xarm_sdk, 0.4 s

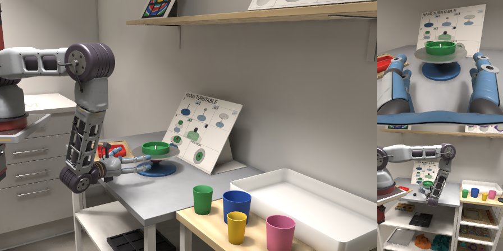R 641 16 83, 64 77 0, 77 -64 -1, 126, tips 19 -75 147, 18 74 147, -18 74 147, -18 -74 147. Base. Camera 779 -1285 523, 5 97 -24, 100 -5 1
arm.set_servo_cartesian([640.9, 16.1, 83.2, -90.0, -89.5, -40.0])
arm.set_gripper_position(850)
arm.move_thumb(18.9, -74.5, 146.6)
arm.move_index(18.4, 74.2, 146.8)
arm.move_middle(-18.4, 74.2, 146.6)
arm.move_ring(-18.4, -74.2, 146.8)
base.move(0.0, 0.0, 0.0)

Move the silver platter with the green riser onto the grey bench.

arm.set_servo_cartesian([654.0, 27.9, 82.9, -250.1, -89.8, 120.5])
arm.move_thumb(18.9, -74.4, 146.7)
arm.move_index(18.4, 73.5, 147.0)
arm.move_middle(-18.4, 73.5, 146.8)
arm.move_ring(-18.4, -74.1, 146.9)
